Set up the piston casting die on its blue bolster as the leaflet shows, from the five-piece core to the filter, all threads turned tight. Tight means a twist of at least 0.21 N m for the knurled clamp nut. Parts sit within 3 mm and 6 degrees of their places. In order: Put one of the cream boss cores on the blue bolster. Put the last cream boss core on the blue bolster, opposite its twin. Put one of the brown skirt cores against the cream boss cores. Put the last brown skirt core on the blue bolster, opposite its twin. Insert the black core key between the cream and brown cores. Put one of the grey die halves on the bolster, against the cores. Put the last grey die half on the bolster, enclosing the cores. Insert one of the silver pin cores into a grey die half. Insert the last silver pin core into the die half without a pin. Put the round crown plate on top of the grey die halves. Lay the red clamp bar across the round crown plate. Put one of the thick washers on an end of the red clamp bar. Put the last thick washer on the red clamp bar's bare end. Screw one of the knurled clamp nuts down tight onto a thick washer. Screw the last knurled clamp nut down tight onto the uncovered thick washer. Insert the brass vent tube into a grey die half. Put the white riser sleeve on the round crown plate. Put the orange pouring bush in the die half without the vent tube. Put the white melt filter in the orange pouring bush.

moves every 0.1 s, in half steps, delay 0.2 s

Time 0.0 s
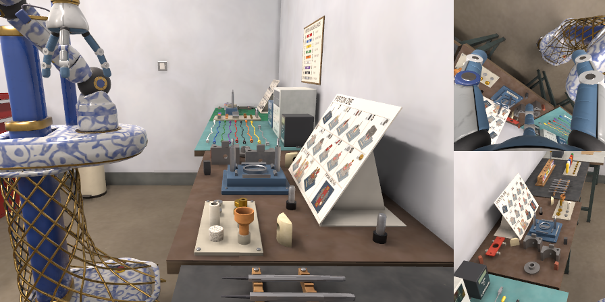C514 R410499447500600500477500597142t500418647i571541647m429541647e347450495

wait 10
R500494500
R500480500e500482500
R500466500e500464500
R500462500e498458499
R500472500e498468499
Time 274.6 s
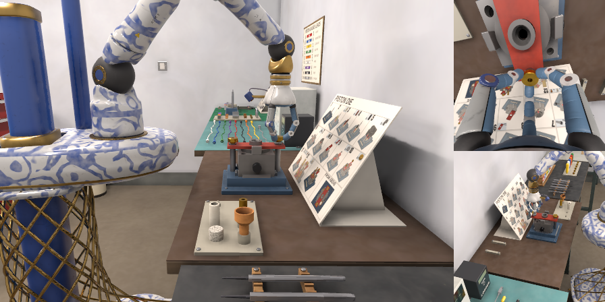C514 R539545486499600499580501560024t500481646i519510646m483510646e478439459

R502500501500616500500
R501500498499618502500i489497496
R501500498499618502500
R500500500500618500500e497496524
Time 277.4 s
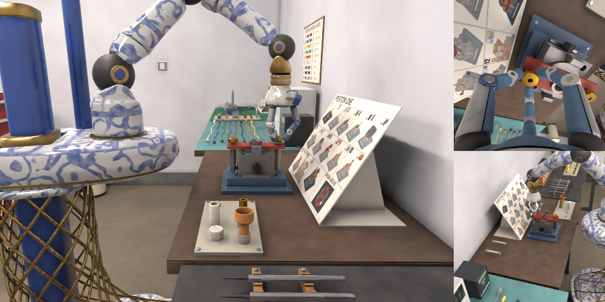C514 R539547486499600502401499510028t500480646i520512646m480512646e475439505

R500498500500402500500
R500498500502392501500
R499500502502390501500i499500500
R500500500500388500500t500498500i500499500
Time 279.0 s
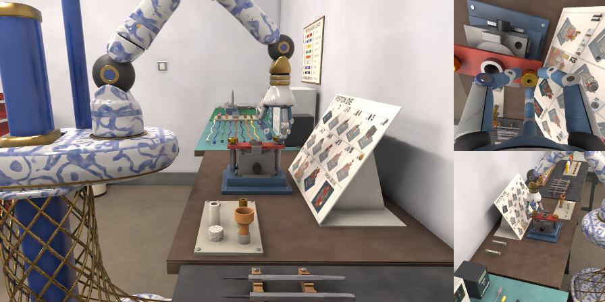C514 R538546486499600500599501487032t500476646i521512646m479513647e475434481

R501500498500388503500
R500500497502388501500
R500500497502388501500
R500500497500388500500
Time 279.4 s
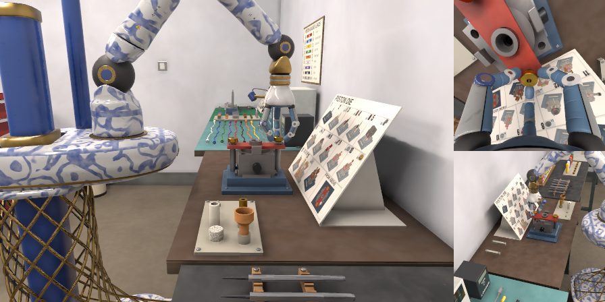C514 R538546486499600500577501564033t500476646i521512646m479513647e476434475

R500500500500390500500
R500500500500390500500
R500500500500392500500
R503500500500406500500
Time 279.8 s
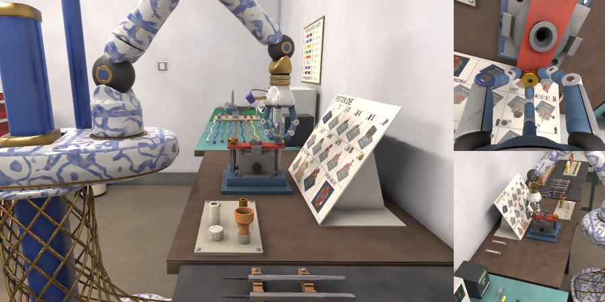C514 R539546486499600500506500600033t500476646i521512646m479513647e476435469

R503498500500426500500
R500498500500458500500
hold
hold
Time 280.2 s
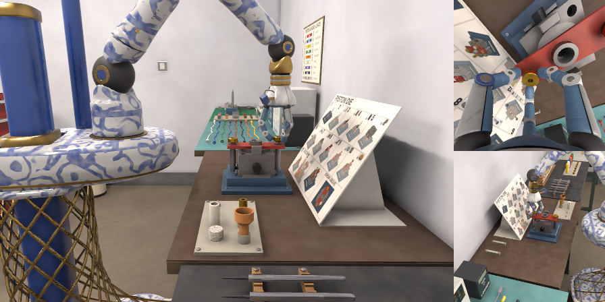C514 R539546485500600499454500589033t500476646i521512646m479513647e477436465

hold
R500500500500504500500t500504500i496497500m504497500
R500500500500508500500
R500500500502512501500t500504500m504497500
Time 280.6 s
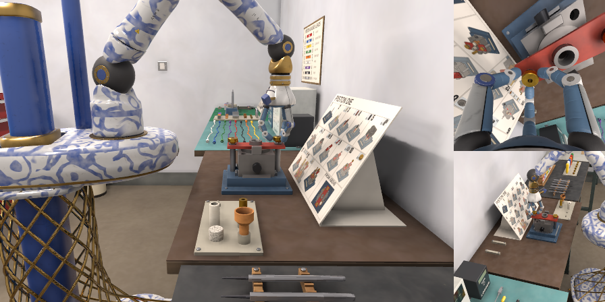C514 R539546486500600499455500589031t500476646i520512646m479512647e477436465

R500500500502516501500t500504500i500501500m500500499
R498500499500528500500t500500501i498500499m501499499
R498500499500544500500t500502499i494497498m506496498
R499500502500572500500t500505497i489494496m510493496
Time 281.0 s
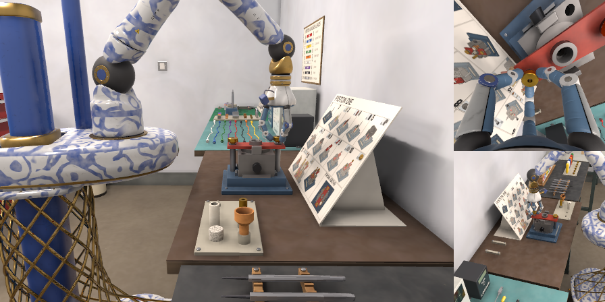C514 R539546486499600500467500594027t500480647i519511647m481512647e477436465

R500500500500598500500i491495496m509494496
R500500500500610500500t500507497i491496496m509494496
R497500500500612500500i490496495m510493495
R499498502499612502500t500508497i489495495m511492495
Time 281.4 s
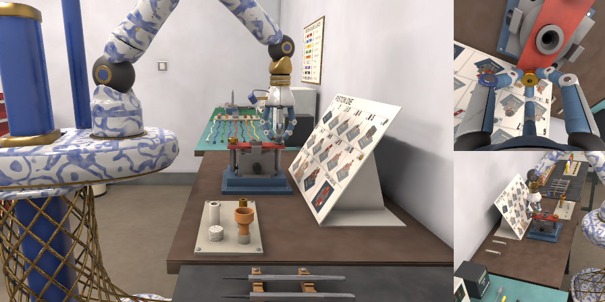C514 R538546486499600501530500595025t500480646i518509646m482511646e476435471

R499498502499612502500
R499498502500612500500
R500498500500612500500
R500498500500612500500
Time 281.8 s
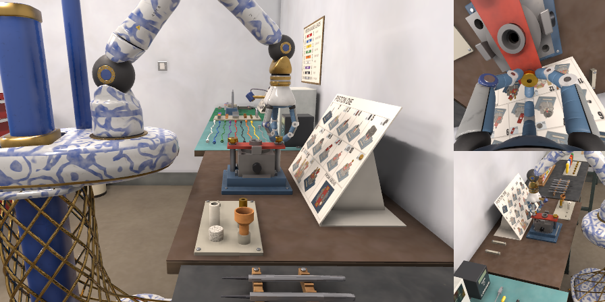C514 R538546486499600501590501543024t500480646i518510646m482510647e476434477

R499498502499612502500
R499498502497612500500
R499498502498610499500
R500498500500610500500
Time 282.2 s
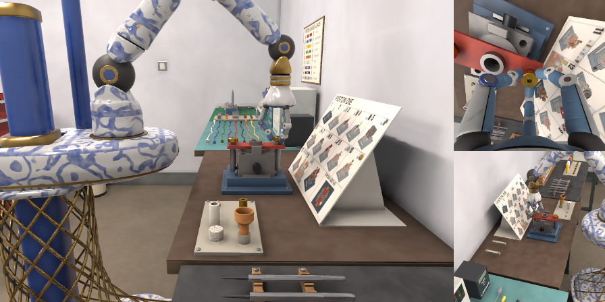C514 R538546486498600501593502463024t500480646i518510646m482511647e476434483

R502498501500612500500
R502498501500612500500
R502498501498612499500
R500498500498612499500
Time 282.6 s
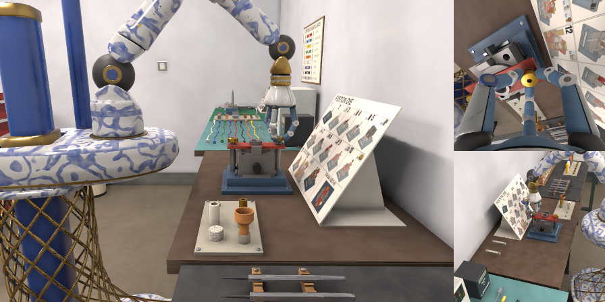C514 R538546486498600501537502407024t500480646i518510646m482511647e475435489

R500498500500612500500
R500498500500612500500
R500498500499612502500
R500498500497612500500
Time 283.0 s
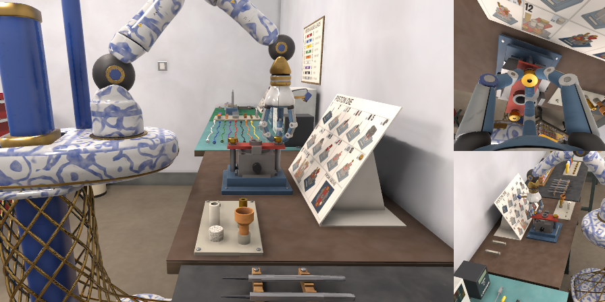C514 R538547486498600502457501410024t500480646i518510646m482511647e475436496

R501498498498610499500
R501498498498612499500e497510524
R501498498500610500500
R500498500500594500500
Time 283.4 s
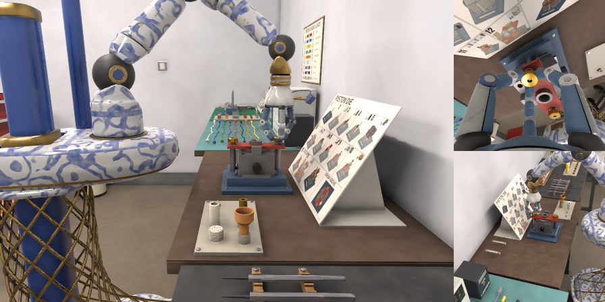C514 R538547486498600502405499470024t500480646i518510646m482511647e475438502

R500498500500572500500e500516540
R500498500500540500500t500508496i489495495m510491494
R500498500497514500500
hold
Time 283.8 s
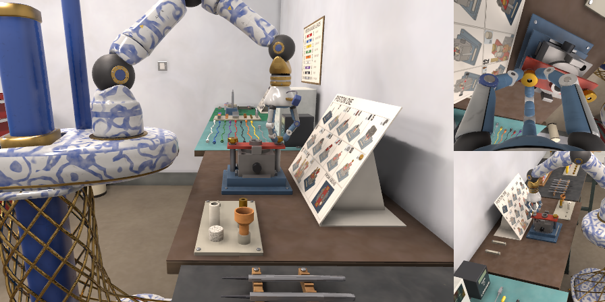C514 R538547486498600502403498522024t500480646i518510647m482510647e475441508

hold
R501498498500496500500t500506498i492497497m508494496
R501496498501494498500t500502499i497499499m503498499e500504506
R503496500501490498500t500499500i501500500m499500500e499506510
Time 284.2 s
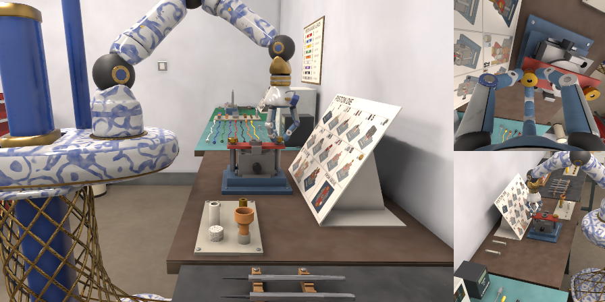C514 R538547486498600501403498522024t500480646i518510646m482510647e475441509

R502498501500484500500t500498500m499500500
R500498500500472500500t500498500i502500500m499500500
R501498498500456500500t500497500m498501499
R500498500500428500500t500498500i501500499
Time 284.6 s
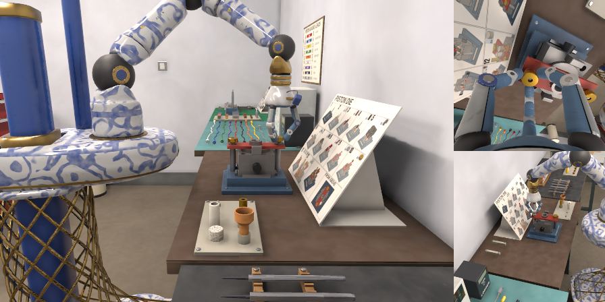C514 R539547486498600502401498510029t500479646i520512647m480511647e475442509

R500500500500402500500t500499500
R500500500500390500500
R499500502500388500500
R499498502500390500500t500499500
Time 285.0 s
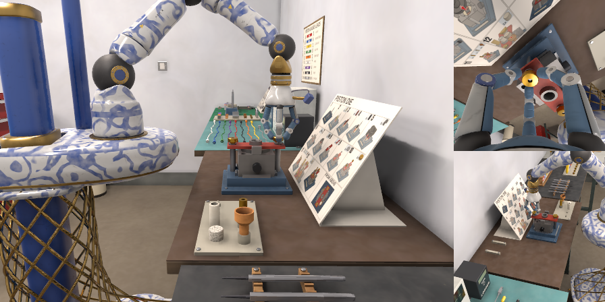C514 R539547486498600501415499448031t500477646i520511646m478512646e475439504

R500498500500390500500
R500500500502388501500i501501500
R500500500502388501500
R498500499500390500500
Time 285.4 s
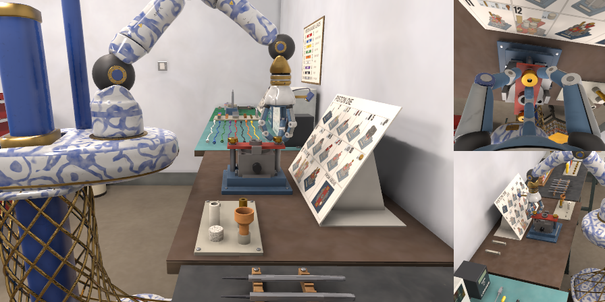C514 R539546486498600501479501402032t500476646i521512646m478512646e475437497

R497498500501388498500m501500500
R497498500502388501500
R500500500500390500500
R500500500500390500500
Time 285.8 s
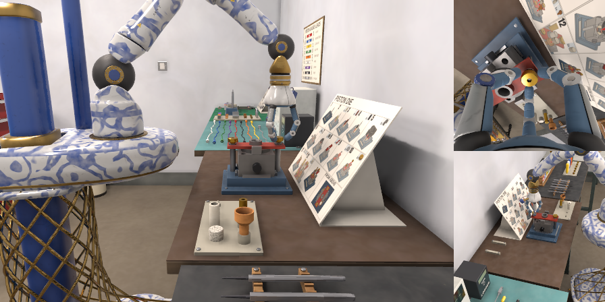C514 R538546486499600501558502418033t500476646i521512646m479512646e475435490

R498500499500388500500
R498500499502388501500
R498500499502388501500
R500500497500390500500
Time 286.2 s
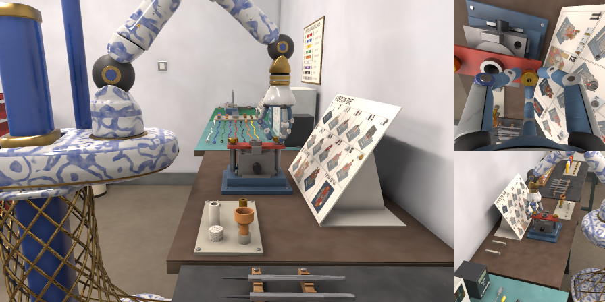C514 R538546486499600501599501486033t500476646i521512646m479512646e475434484

R500500497500390500500
R500500500500388500500
R500500500500388500500
R501498498500388500500
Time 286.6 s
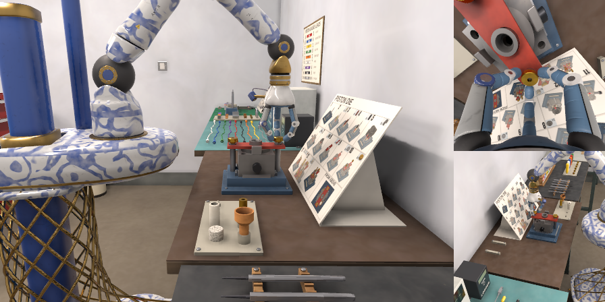C514 R538546486499600501578500562033t500476646i521512646m479512646e475434478

R501498498500390500500
R501500498500390500500e503502479
R500500500500392500500
R500500500500406500500
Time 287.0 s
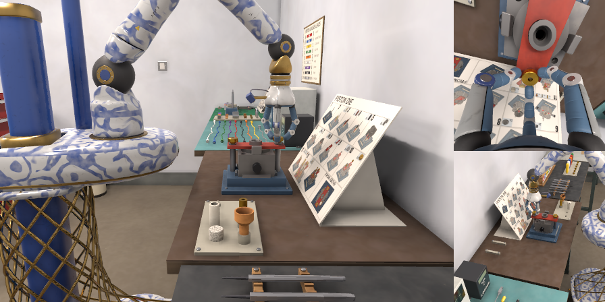C514 R539546486500600500508500600033t500476646i521512646m479512646e476435473

R501500498500426500500
R500500500500458500500
hold
hold
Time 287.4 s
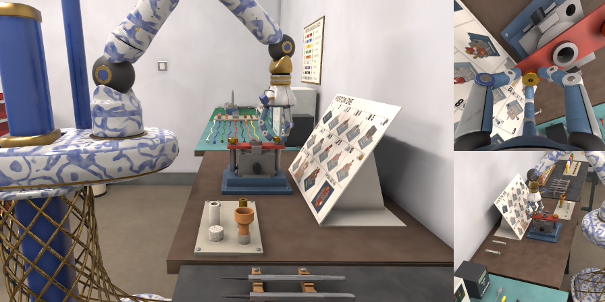C514 R539546485500600500456500590033t500476646i521512646m479512646e476435469

hold
R500500500500504500500t500504500i496498500m504498500
R500500500500508500500
R500500500500512500500t500504500
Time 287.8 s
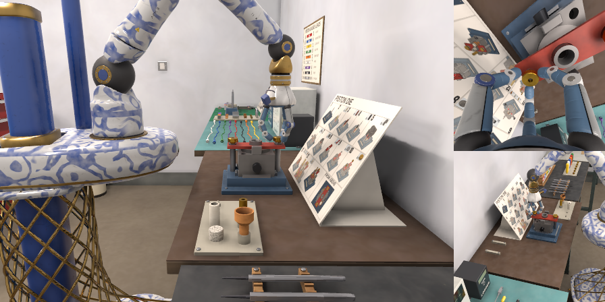C514 R539546486500600500456500590031t500477646i521512646m480512646e476435469

R498500499500516500500t500504500i501500500m499500500
R498500499500528500500t500504500
R499502502500546500500t500501500i498499499m502498499
R499502502500576500500t500503499i493496498m508495497
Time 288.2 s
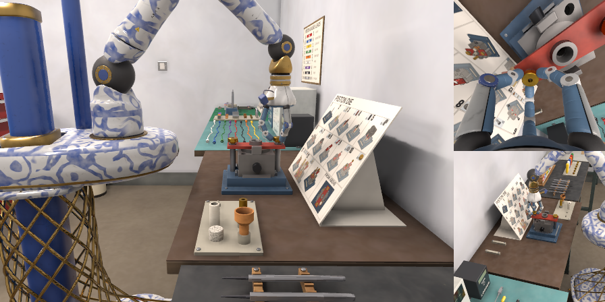C514 R539546485500600500469500595027t500481647i520511647m480512647e476435470

R497500503500604500500t500506497i489494496m512493495
R497500503500618500500t500508496i488494495m512493495
R499500502500620500500i489495495m512494495
R499498502500622500500i489496495
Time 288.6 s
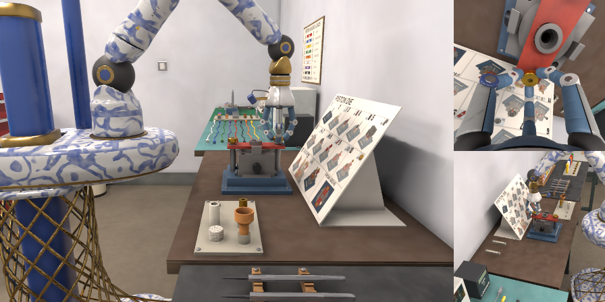C514 R538546486500600500536500593025t500481647i519509646m482510646e476434475

R499498502500622500500
R500498503500620500500
R500498503500622500500
R500498503500622500500
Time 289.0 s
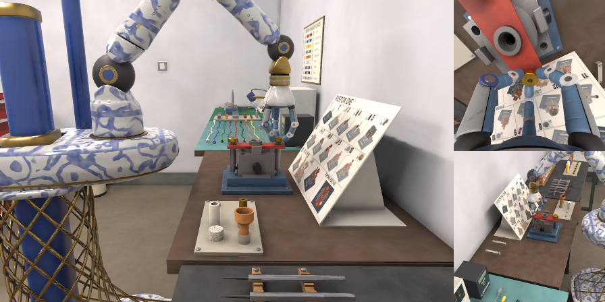C514 R538546486499600501595501531025t500481646i519510646m482510646e475434482

R500498503500622500500
R502498501500620500500
R502498501500620500500
R502498501500622500500
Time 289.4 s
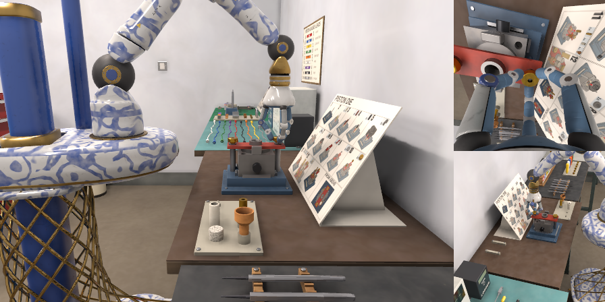C514 R538547486499600501584502446025t500481646i518510646m481510647e475435488

R502498501500622500500
R503498500498622499500
R503498500498620499500
R503498500500620500500
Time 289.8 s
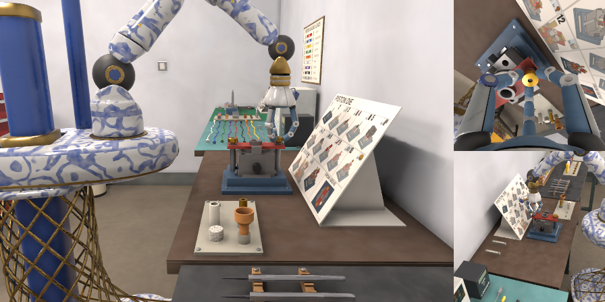C514 R538547487498600502511502401025t500481646i518510646m481510647e475436495

R501498498500620500500
R501498498498622499500
R501498498498622499500
R500498497500622500500
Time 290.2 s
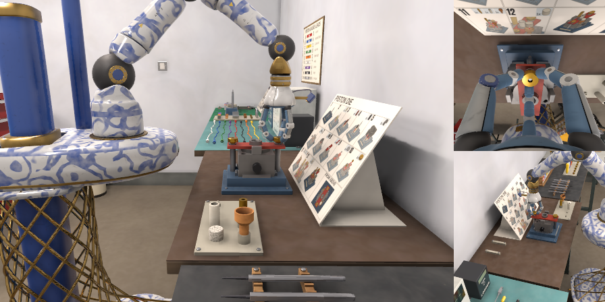C514 R538547487499600502430500429025t500481646i519510646m482510647e475438502

R500498497500618500500
R500498497499600502500
R500498497499578502500
R498498499500546500500
